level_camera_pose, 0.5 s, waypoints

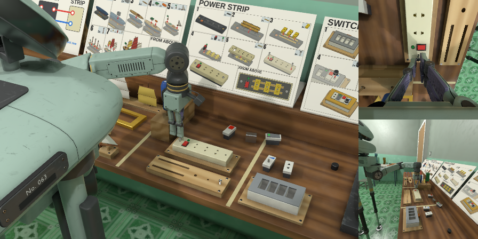R -11 715 1031, 0 100 0, -47 0 -88, 8. Base. Camera 795, -1 55 84, 100 1 0
R497679508500600500453500412008 B500500500

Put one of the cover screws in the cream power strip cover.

R497681507500600500453500412000
